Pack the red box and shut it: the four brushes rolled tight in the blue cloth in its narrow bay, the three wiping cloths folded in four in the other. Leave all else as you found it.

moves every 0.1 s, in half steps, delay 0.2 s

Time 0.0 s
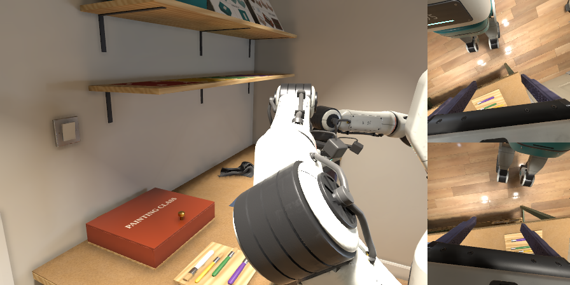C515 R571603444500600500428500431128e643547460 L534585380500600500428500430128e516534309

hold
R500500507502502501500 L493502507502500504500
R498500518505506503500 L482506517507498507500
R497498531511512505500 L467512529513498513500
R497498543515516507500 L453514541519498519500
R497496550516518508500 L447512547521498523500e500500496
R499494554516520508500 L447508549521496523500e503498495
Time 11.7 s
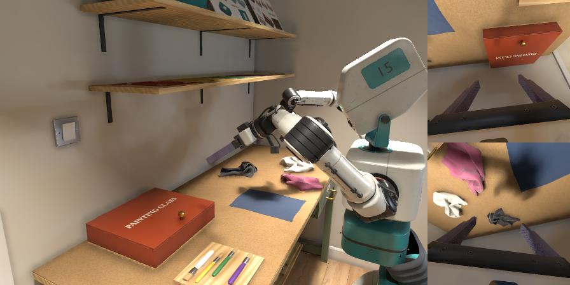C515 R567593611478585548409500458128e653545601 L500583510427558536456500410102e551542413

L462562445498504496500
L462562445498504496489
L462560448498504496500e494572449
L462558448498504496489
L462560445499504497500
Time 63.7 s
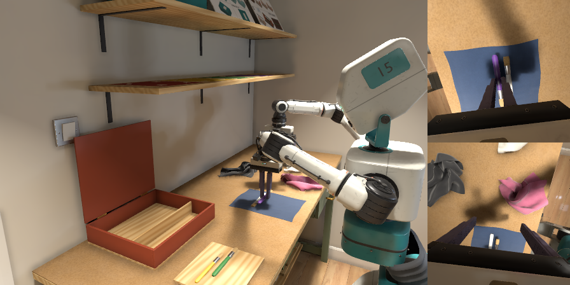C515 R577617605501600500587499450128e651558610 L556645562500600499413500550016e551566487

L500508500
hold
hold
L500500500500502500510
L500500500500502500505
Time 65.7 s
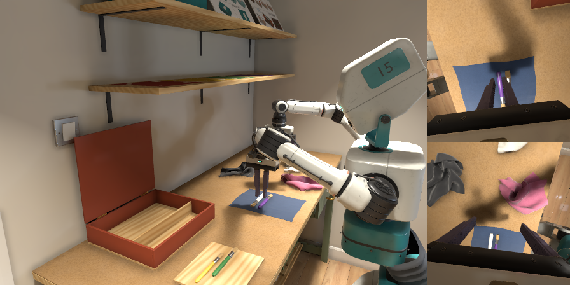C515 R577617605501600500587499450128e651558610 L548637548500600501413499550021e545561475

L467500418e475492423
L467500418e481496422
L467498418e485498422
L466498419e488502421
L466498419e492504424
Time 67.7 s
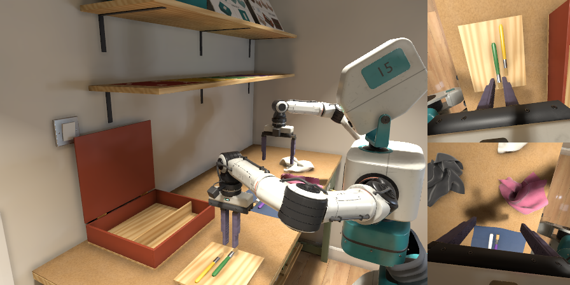C515 R577617605501600500587499450128e651559610 L510639459500600500413500550021e544573394

L495542490
L500526500
hold
hold
hold
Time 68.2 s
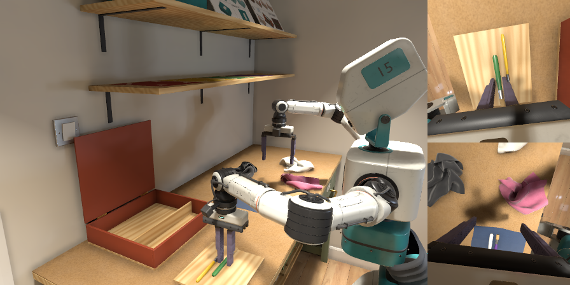C515 R577617605501600500587499450128e651559610 L507648453500600500413500550021e546577389

hold
hold
L500500500500500500496
hold
hold
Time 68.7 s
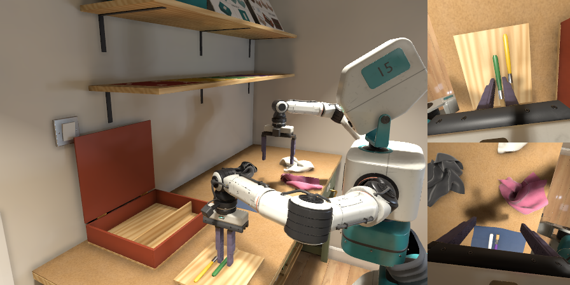C515 R577617605501600500587499450128e651559610 L507648453500600500413500550021e546577389

hold
hold
L500500500500500500496
hold
L500500500500500500496
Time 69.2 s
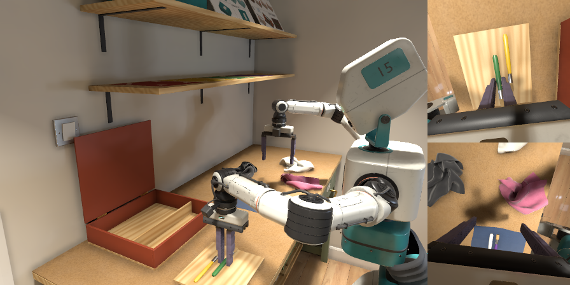C515 R577617605501600500587499450128e651558610 L507648453500600500413500550014e546577389

hold
hold
hold
hold
L501482506
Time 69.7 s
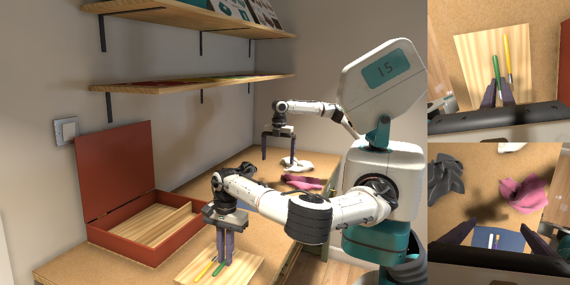C515 R577617605501600500587499450128e651558610 L507648453500600500413500550014e546577389

L504464512
L511450528
L519448545
L522456562e482462540
L528470572e480458551
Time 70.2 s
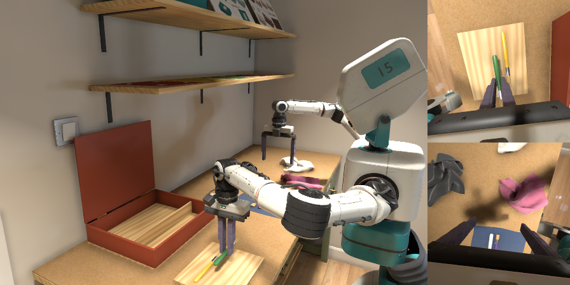C515 R577617605501600500587499450128e651558610 L509640458500600500413500550014e545575391

L534486576
L539498577
L542502576
L542502576
L542502576e486476560
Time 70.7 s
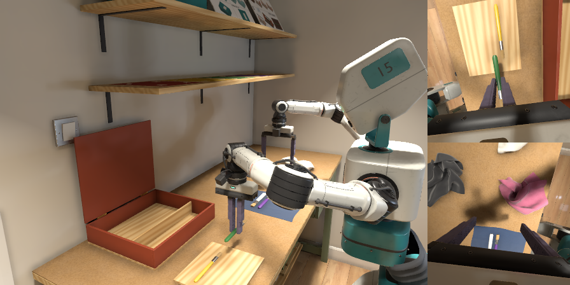C515 R577617605501600500587499450128e651558610 L518635478500600499413500550014e540566405

L542502576e488476564
L542502576e490480567
L542502576e492484568
L542502576e496486571
L542502576e497488572
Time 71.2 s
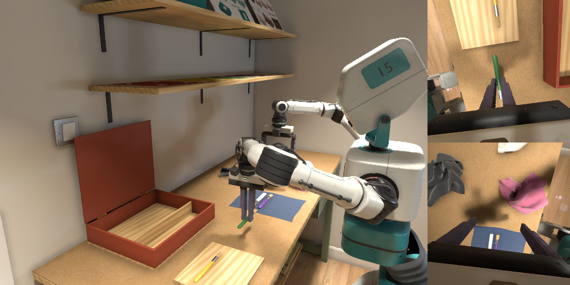C515 R577617605501600500587499450128e651558610 L529636498500600499413500550014e536560422

L542502576e501492574
L542502576e505494574
L542502576e509494575
L542502576e512496574
L542502576e517498575
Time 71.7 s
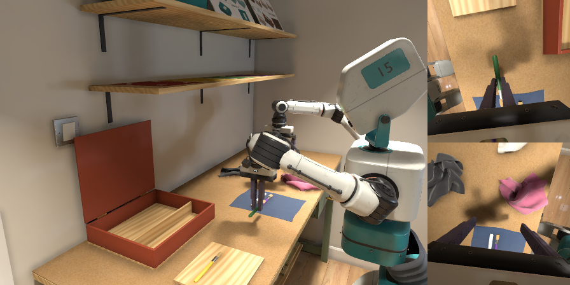C515 R577617605501600500587499450128e651559610 L541636519500600499413500550014e536557443

L542502576e519502574
L542502576e523504572
L542504576e528508572
L537512576e529514570
L534522574e530520571
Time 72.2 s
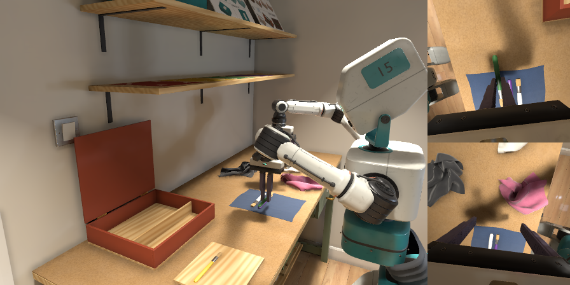C515 R577617605501600500587499450128e651558610 L553637540500600499413500550014e541557465

L533534568e529526566
L529542559e527530555
L516542538e515528536
L505540518e504522517
L498524506
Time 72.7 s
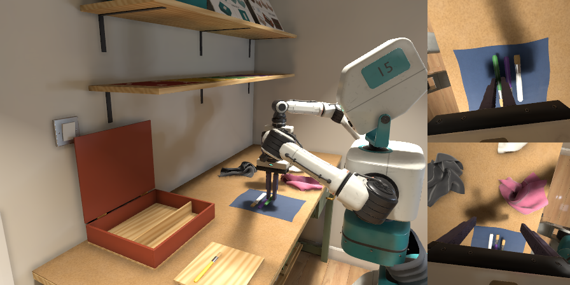C515 R577617605501600500587499450128e651558610 L562645558500600499413501550014e550563484

L495508504
L492502505
L492502505
L493500503
L493500503
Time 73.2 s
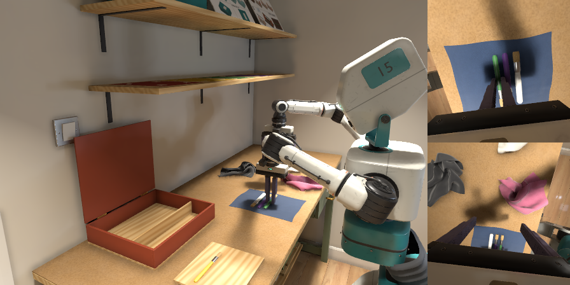C515 R577617605501600500587499450128e651558610 L561649560500600500413500550014e550567487

L492500505
L492500505
hold
L497500501
hold
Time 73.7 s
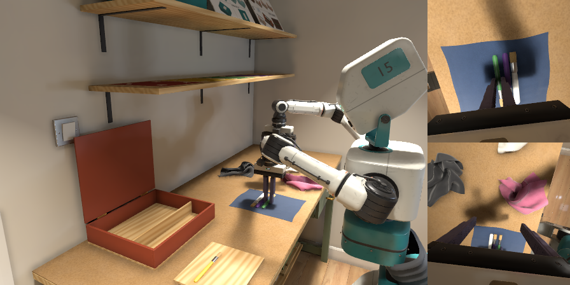C515 R577617605501600500587499450128e651558610 L559649561500600500413500550014e551568488

hold
L500500500500500500510
L500500500500500500505
hold
hold
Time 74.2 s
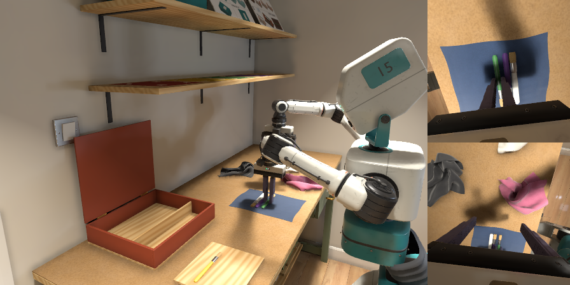C515 R577617605501600500587499450128e651558610 L559650561500600500413500550017e551568488

hold
hold
hold
hold
L500480500
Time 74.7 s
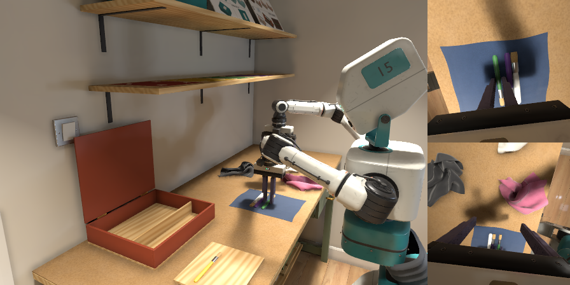C515 R577617605501600500587499450128e651558610 L559650561500600500413500550019e551568488

L498462496
L487454475
L475458453501502498500e476466449
L462464436e468466435
L460472429e467474429
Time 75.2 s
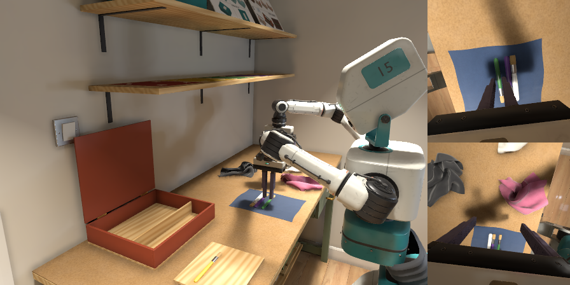C515 R577617605501600500587499450128e651558610 L557642557500600500413500550019e550565485

L458486424e468484427
L458494421e469490426
L458498421e472496425
L457498423e476498426
L457500423e481500426
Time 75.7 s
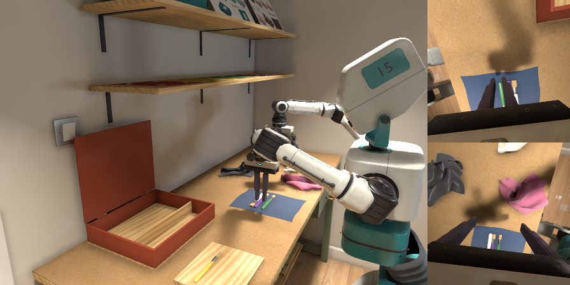C515 R577617605501600500587499450128e651559610 L546637537500600501414500551019e540559465

L458500421e486500425
L458500421e489502424
L458498424e492506426
L459500422e497508427
L458500421e499510426
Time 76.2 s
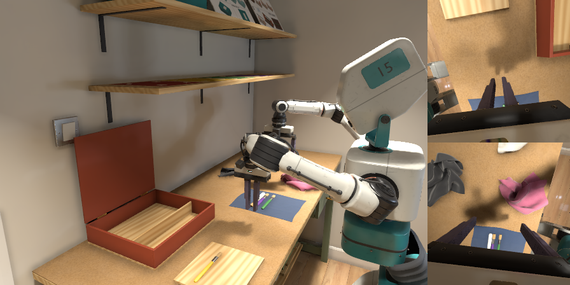C515 R577616605501600500587499450128e651559610 L534636516500600501414500551019e535558443

L457498423e503512428
L457500423e505514432
L458500421e509516430
L458498421e510518435
L458498421e512520439
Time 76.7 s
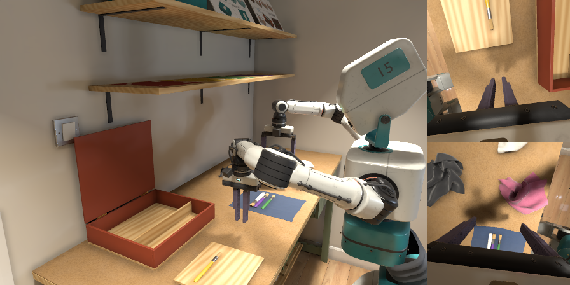C515 R577617605501600500587499450128e651559610 L522636495501600501414500551019e535562423

L457500423e516514444
L458500424
L458498424
L458498421
L458502421
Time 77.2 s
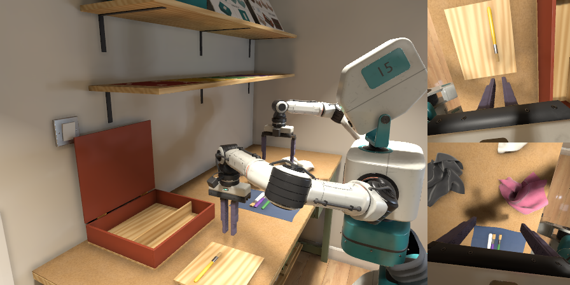C515 R577617605501600500587499450128e651559610 L510636474501600501414500551019e539567406

L458510424
L460520429e515520469
L462532433e514518474
L466542441e511518479
L479546466
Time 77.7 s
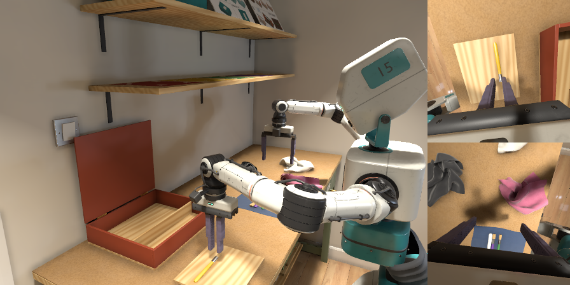C515 R577617605501600500587499450128e651558610 L499639453501600501414500551019e544573394

L494542491
L500524500
hold
L500502500
hold
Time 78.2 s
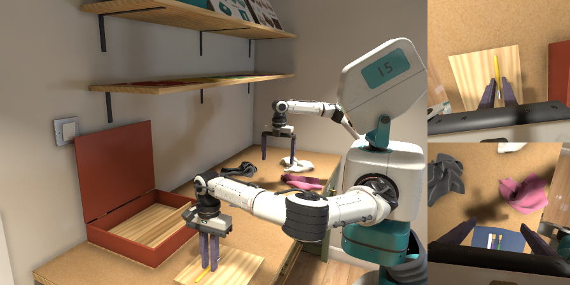C515 R577617605501600500587499450128e651558610 L495648447501600500414501551019e545577391

L500500500500500500496
hold
hold
hold
L499500502500500500496
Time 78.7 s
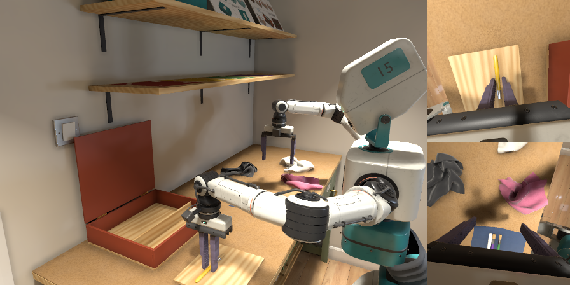C515 R577617605501600500587499450128e651559610 L495649447501600500414500551016e545577391

hold
L500500500500500500497
hold
L500500500500500500497
hold
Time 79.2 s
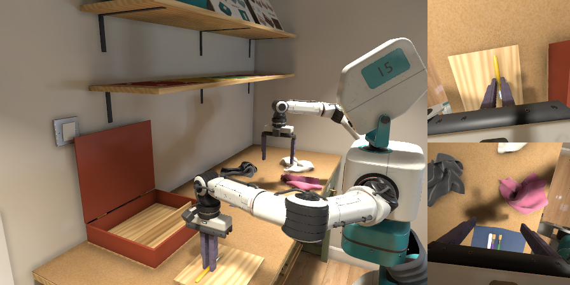C515 R577617605501600500587499450128e651559610 L495648447501600500414501551012e545577391

L500500500500500500497
hold
hold
L504482505
L507462511
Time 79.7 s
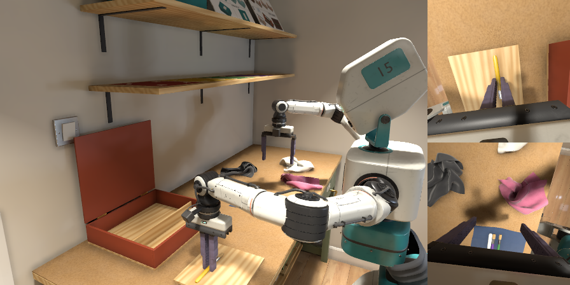C515 R577617605501600500587499450128e651559610 L495648447501600500414500551012e545577391

L512450529499498502500
L518450547
L523456564
L529468573e484466540
L538486574
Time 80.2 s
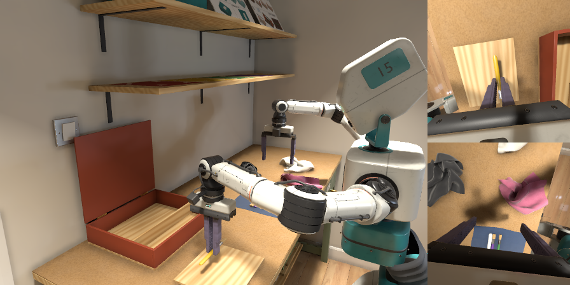C515 R577617605501600500587499450128e651559610 L498638455500600500413500550012e544574394

L546498574
L549502572
L551502573
L551502573e488476545
L551502573
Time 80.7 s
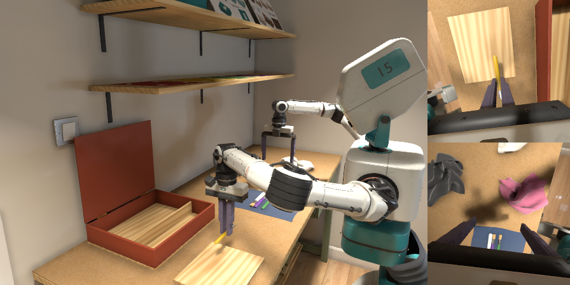C515 R577617605501600500587499450128e651559610 L510635475500600499413500550012e539567405

L549502572
L551504573
L551502573e491482558
L551502573e495480563
L548500573e497482564
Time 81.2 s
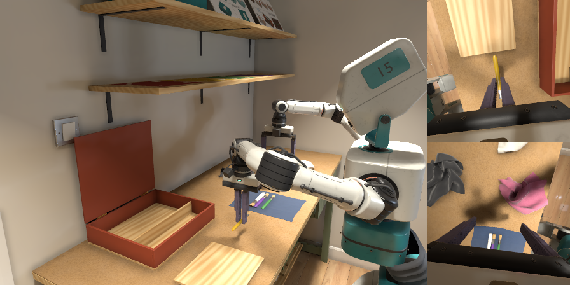C515 R577617605501600500587499450128e651559610 L524636495500600499413500550012e536562419

L548502573e498488570
L551502573e502488568
L551502573e505490570
L551502573e509492572
L551502573e512496571
